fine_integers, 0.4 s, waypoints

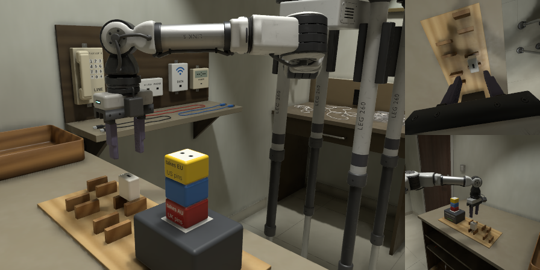R 837 -15 149, 0 0 -100, -100 -5 0, 50. Camera 1162 596 368, -63 -73 -27, -75 66 1
83673,-1479,14865,-22762,21643,65,5008

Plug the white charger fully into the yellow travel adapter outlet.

83598,-2210,12630,-22969,21528,-59,5008
